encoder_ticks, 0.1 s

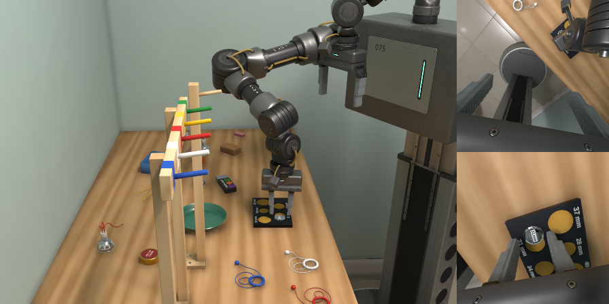R joints 83 17 -112 113 -70 -16 -46, 407 -129 41, 0 0 -100, 77 -64 0, 40. L joints 145 -2 -103 120 -46 39 -139, 315 -23 394, 0 0 -100, 0 -100 0, 110. Torso joints 779. Base. Camera 1179 800 769, -49 -77 -41, -84 55 -2
2991,2245,775,3338,1247,1869,1529,40,3695,2027,877,3410,1525,2494,469,110,779,0,0,2048

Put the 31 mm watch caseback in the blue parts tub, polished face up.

2987,2245,774,3334,1249,1865,1524,40,3695,2027,877,3410,1525,2494,469,110,779,0,0,2048
